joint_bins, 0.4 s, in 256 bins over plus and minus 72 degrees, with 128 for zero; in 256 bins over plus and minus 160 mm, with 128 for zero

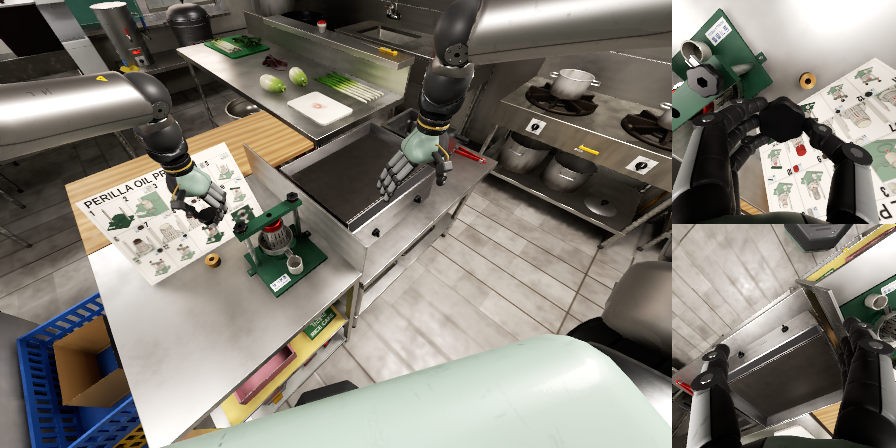R joints -41 138 42 107 -69 29 56, 514 -302 332, 0 0 -100, 0 100 0, 126, tips 0 -75 145, 23 74 147, 0 74 147, -23 74 147. L joints 108 24 -120 74 -74 22 39, 634 214 237, -1 1 -100, 16 99 1, 46, tips 0 30 144, 23 -27 146, 0 -34 147, -23 -22 145. Torso joints 855. Base. Camera 131 -19 726, 61 -15 -78, -24 -97 0

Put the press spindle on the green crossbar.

128 128 128 128 128 128 128 255 128 128 128 128 128 128 128 128 128 128 128 128 135 119 126 128 128 137 192 63 128 128 128 128 128 128 128 128 128 128 128 128 129 128 128 128
